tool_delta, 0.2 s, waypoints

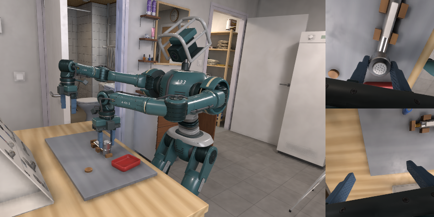R -450 294 1058, 0 100 -1, 71 -1 -70, 110. L -220 398 899, 1 100 0, 77 -1 64, 43. Base. Camera 467, 2 24 97, 100 -7 0

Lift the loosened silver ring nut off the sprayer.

R500500500 L500500497500500490490 B500500500
